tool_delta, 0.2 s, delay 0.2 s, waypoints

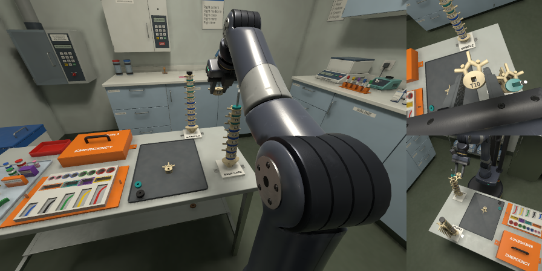R 54 156 562, -15 77 62, 98 1 22, 35. Base. Head -12 32. Camera 540, 0 53 85, 100 0 0

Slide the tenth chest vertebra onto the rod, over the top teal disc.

R501565466499500501490 B500500500
